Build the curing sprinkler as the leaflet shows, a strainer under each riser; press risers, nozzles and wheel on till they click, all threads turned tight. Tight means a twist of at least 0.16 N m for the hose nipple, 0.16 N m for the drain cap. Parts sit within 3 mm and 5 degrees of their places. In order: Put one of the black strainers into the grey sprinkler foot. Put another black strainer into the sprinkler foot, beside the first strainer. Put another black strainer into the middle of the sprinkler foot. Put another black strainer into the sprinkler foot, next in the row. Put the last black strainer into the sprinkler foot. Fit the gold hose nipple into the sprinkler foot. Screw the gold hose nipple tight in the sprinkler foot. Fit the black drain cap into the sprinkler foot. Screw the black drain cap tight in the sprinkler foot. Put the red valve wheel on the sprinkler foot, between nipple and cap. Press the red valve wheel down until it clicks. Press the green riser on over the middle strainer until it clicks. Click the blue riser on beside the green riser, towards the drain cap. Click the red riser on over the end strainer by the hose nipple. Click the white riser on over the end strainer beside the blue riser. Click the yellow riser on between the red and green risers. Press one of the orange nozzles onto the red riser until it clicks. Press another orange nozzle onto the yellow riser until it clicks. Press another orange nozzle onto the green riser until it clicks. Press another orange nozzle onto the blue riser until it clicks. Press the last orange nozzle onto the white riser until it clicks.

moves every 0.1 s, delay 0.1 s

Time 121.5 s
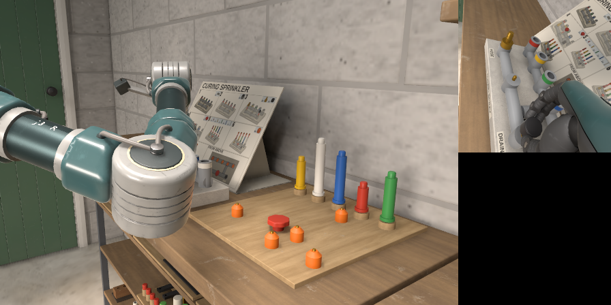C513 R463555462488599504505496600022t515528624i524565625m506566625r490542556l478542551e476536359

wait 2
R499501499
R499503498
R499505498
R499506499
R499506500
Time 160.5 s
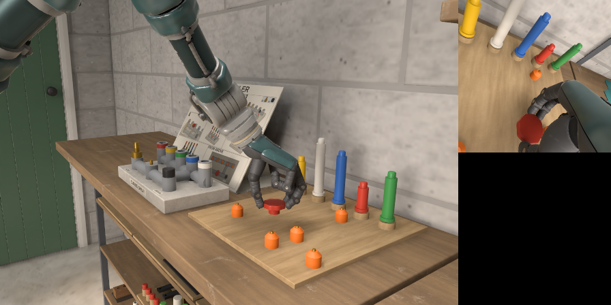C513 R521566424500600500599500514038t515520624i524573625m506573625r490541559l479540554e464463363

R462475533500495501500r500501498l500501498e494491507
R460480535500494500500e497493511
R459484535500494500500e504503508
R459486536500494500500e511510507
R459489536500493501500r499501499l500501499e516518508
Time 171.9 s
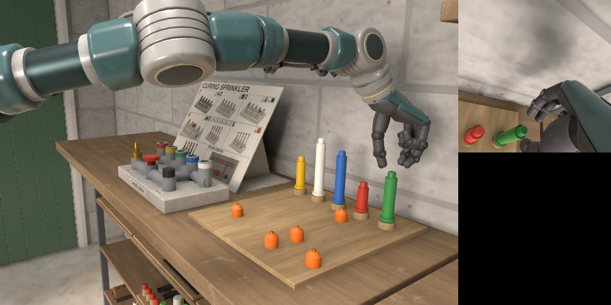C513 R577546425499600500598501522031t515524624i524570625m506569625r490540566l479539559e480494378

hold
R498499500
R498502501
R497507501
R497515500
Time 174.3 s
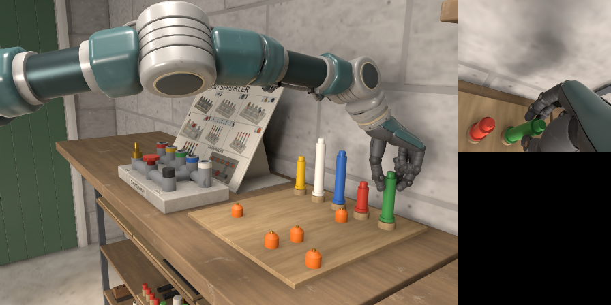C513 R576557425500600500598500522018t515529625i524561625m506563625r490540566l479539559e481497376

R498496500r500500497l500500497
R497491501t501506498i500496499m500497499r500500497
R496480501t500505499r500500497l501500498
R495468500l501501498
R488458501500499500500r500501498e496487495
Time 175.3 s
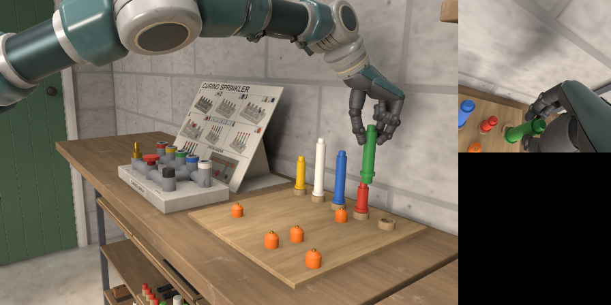C513 R563534428500600500597500526016t515530624i524561625m506561625r490541560l479540554e475482367

R447485522500494501500i499496499r500501498l500501499
R446489524500494501500e489485490
R446492525500494501500
R446494527500494501500
R447495528500494501500
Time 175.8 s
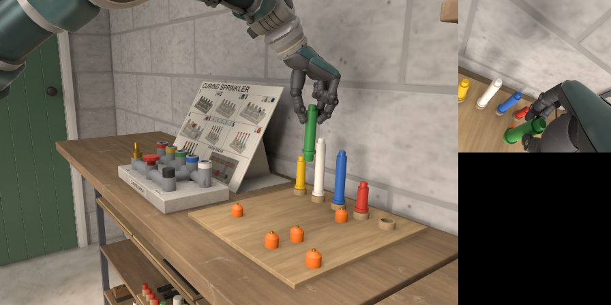C513 R537526438500600500594500535016t515531624i523561625m506561625r490542558l478541552e467470359

R448497530500494501500e500498504
R450498532500493500500e506506505
R451500533500493500500e511513509
R452500534500493501500e512513514
R452501536500494501500e511509520
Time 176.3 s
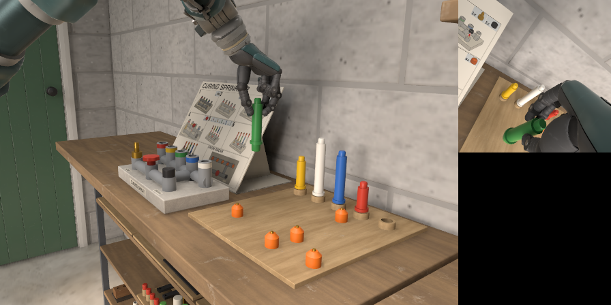C513 R511525453500600500589500545016t515531624i523561625m506561625r490542558l478541552e467469361

R453501537500494500500
R454502538500494500500
R456503539500494500500
R458504541501495501500
R459505542501495501500
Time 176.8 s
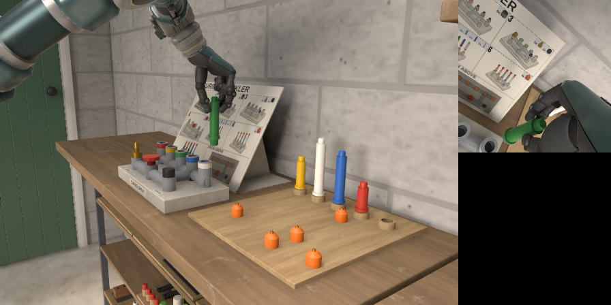C513 R488525472500600500584500555016t515531624i523561625m506561625r490542558l478541552e470470374

R461506542500496500500
R464507541500496500500
R469508538t500507499i500496499
R478509528501498500500
R487509516
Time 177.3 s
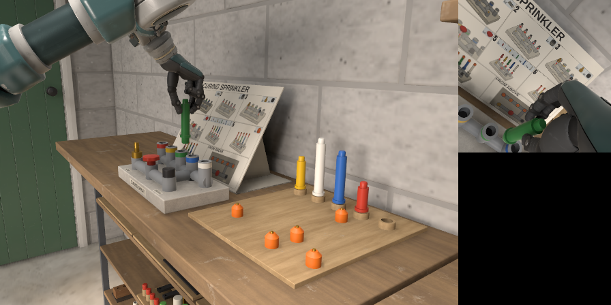C513 R469529493500600499580501560016t515530624i524561625m506561625r490542558l478541552e471474396

R494507505
R498502500
R499500499
Rt501505499i499498500
Rr500500501l500499501
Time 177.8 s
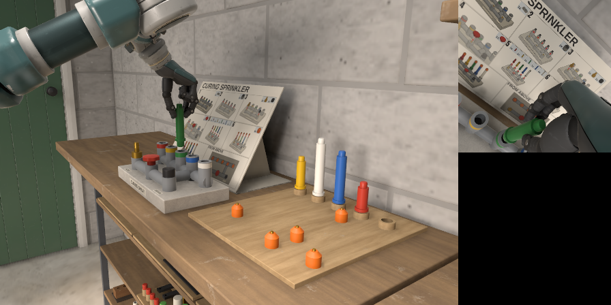C513 R466532497500600500580500561016t515530625i524561625m506561625r490542558l478541552e471476402

hold
Rr500499501
R500499498
hold
R500499498
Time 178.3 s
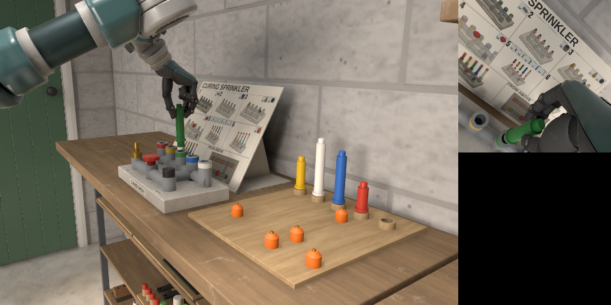C513 R466532497500600500579500561016t515530625i524561626m506561625r490542559l478540553e471476401

hold
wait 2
R500501498501500501500
R501504498501500502500
R500506498
R500507498
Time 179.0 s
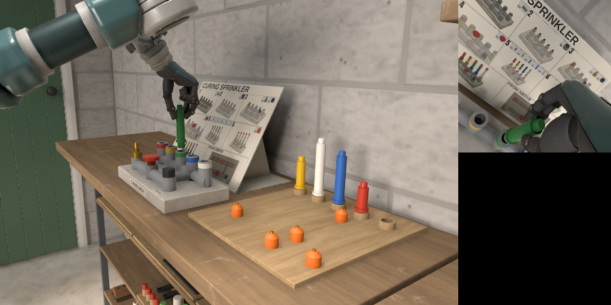C513 R466533497498600501579501561016t515530625i524561626m506561625r490541559l478540553e472477401

R499509498501500500500
R499509498
hold
R499501499
hold
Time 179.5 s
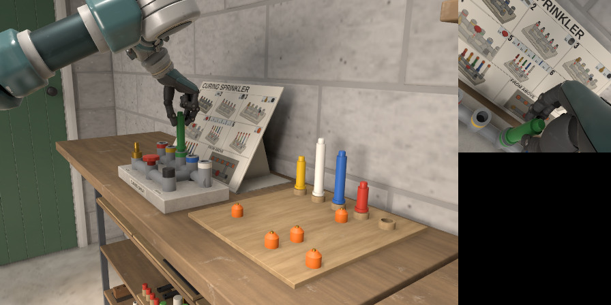C513 R467537497498600502579501561016t515530625i524561626m506561625r490541559l478540553e472478400

hold
hold
Rt500509497i500496498m500495498r500500501
R500499499t500514496i499493497m499493497r499501500
R500500499t500515496r499501498l501501499
R499502499t501518494i499492497m499491496l501501498
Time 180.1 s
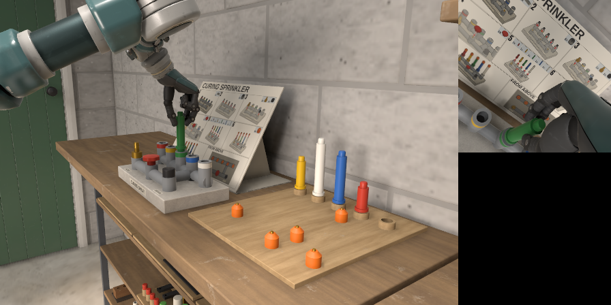C513 R467537497498600502579501561015t515531624i524560625m506561625r490542559l478540553e472478401

R499504499t502519494i499491497m500490496r500501498
R499506499l500501499
R499507499i498491497r500501499
R499507498
R499510498t503521493i498490497m500489495r500500499
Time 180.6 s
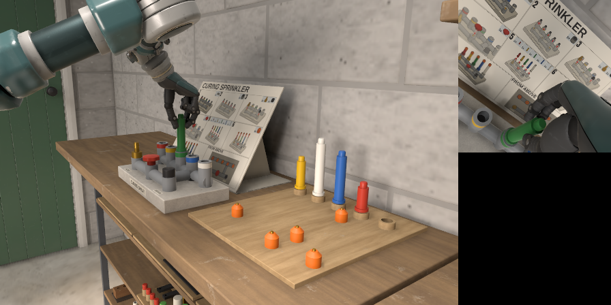C513 R467539497498600502579500561014t514532624i525560625m506560625r490543557l478542551e473479401

R499512499t503523491i498489496m500488494
R499512499t504526490i497488496m499487494
hold
R500506499t504527490i497487496
R500501499t504527489i498487495
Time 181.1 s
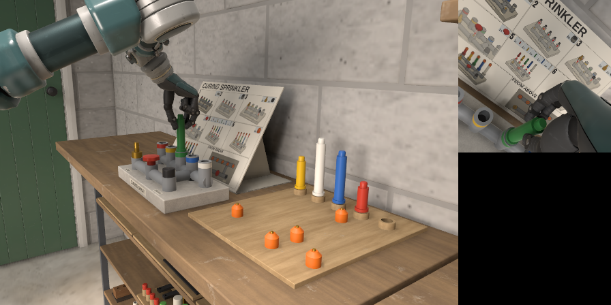C513 R466540497498600503579500561013t514532624i524559625m505560624r490543556l478542551e473479401

R500498499
R500497499t504526490i497488495m500488495
hold
R499497498t504524491i498490496m501490495
Rt503522492m501491496
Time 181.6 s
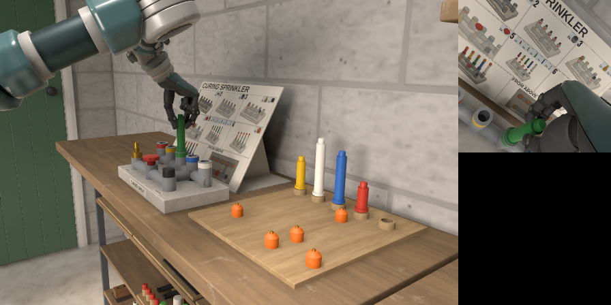C513 R466539497498600502579501561013t514531624i523559625m505560625r490543556l478542551e473479401

Rt503521493i498491497
Rt502520493
Rt501510497i499495498m500495498
R500498499t501500500i501500500m500499500
R500499499t500499500m500501500
Rt500499500i500501500m500502500
R499496499t500499500i500502500m500502500
R499490499t500498500i500503500m500503500
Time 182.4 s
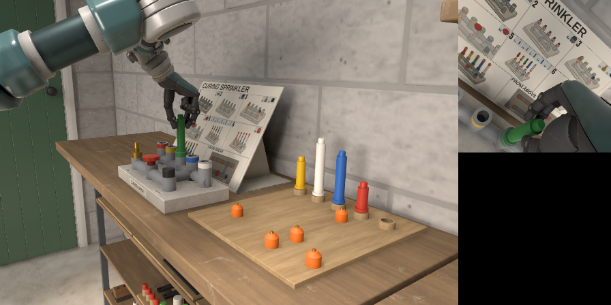C513 R467539497498600502579501561018t515528625i525561625m507562625r490543556l478542551e473478401

R499480499t500494500i500508500m500507500r500498503l501498502
R499470498i499507500r500497504l500499503
R505463495t500497500r500498507l501498505e498493494
R515461490500501500500l500499504e500494488
R528468484500502500500t501501500r500500504l500500503
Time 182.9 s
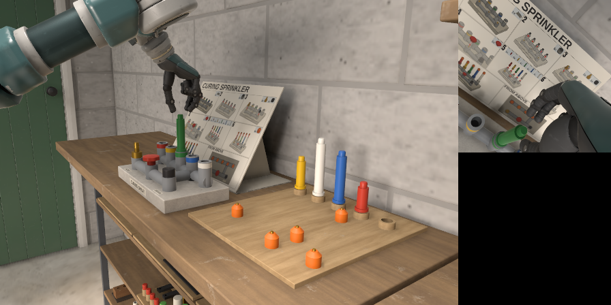C513 R467528496498600502579501561031t514523625i524569625m507569625r490540561l478540555e471475399

R539480478500503500500l500500502
R546491474499503500500r500500502
R549498473499504499500l500500501
R549502473499504499500l500500501
R548505473500504499500
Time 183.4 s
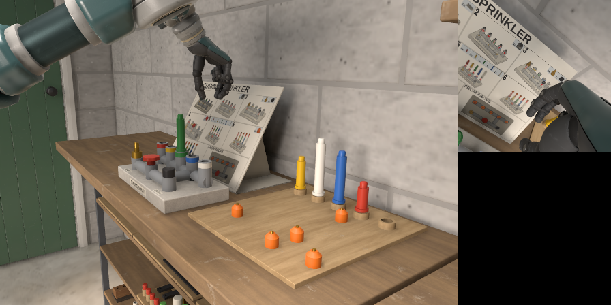C513 R490519485498600501583501556031t515524625i524569625m507569625r490540565l478540558e473474387

R547507473500505499500
R548509473500505499500l501499501
R547510474499505499500
R547511474499505499500
R547512474499505499500
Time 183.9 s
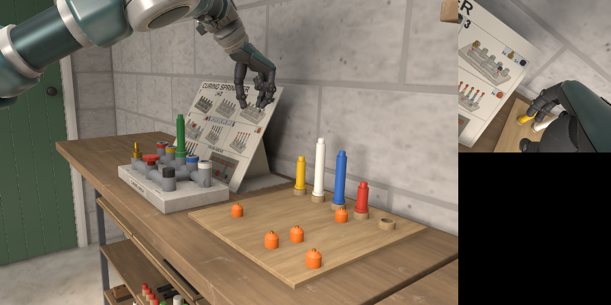C513 R515524472499600501587501549031t515524625i524569625m507569625r490540566l479539560e474476378

R547512474500505499500
R546513474500504499500
R546514474500504499500
R546515475500504499500
R545516476499504499500e508521507
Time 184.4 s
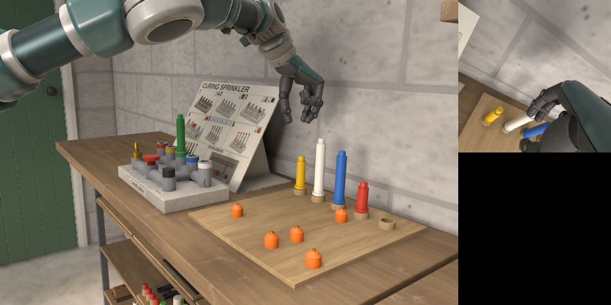C513 R539531460499600501590501543031t515524625i524569625m507569625r490540566l479539560e476481375

R542517477499503499500
R536516480
R527513484500502499500
R516511490
R507507495
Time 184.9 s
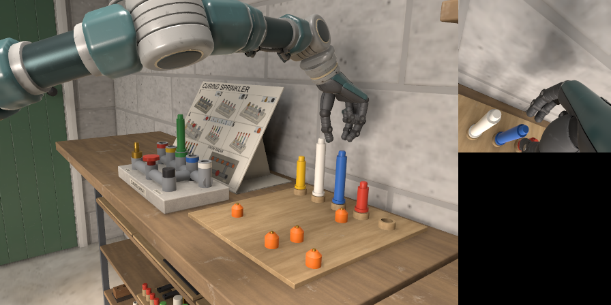C513 R558539450499600500592501539031t515524625i524569625m507569625r490540566l479539560e479489378

hold
hold
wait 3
R498500501
hold
hold
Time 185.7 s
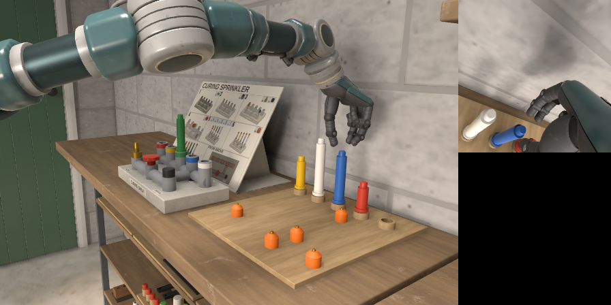C513 R560540449500600500592500538031t515524625i524569625m507569625r490540566l479539560e479490378

hold
R498505500
R498511500
R498521501
R498526501
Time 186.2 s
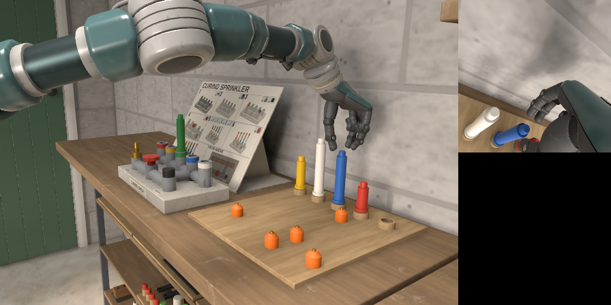C513 R559543450500600500592500538031t515524625i524569625m507569625r490540566l479539560e479491378

R497525500
R498517499
R498507499
R498502500
hold
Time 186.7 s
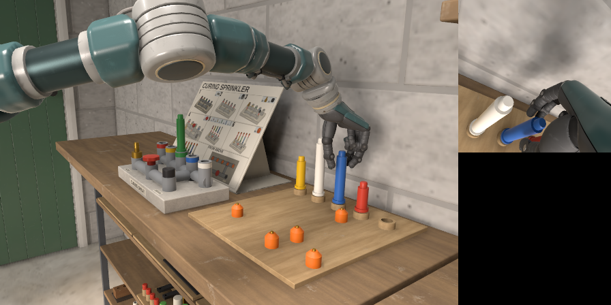C513 R559553450500600500592500538031t515524625i524569625m507569625r490540566l479539560e480493379

hold
Rt500505500i500494500m500495500
Ri500490500
Rt500505500i500495500m500494500
Rt500505500i500495500m500494500
hold
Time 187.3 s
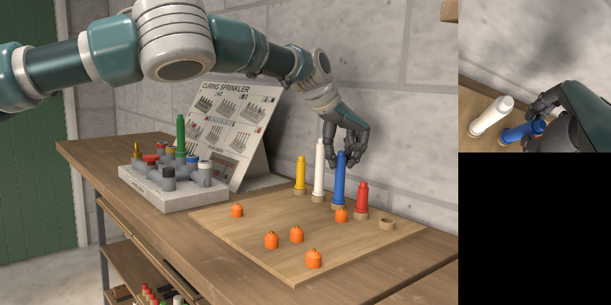C513 R559553450500600500592500538019t515529625i524562626m507563626r490540566l479539560e480493379

Rt500501499i500498499m500499499
Rt500506498i499498499m500498498r500500499l500500498
Rt500508498i499497499r500500497
R499496500m500497499l501500497
R498490500r500500497
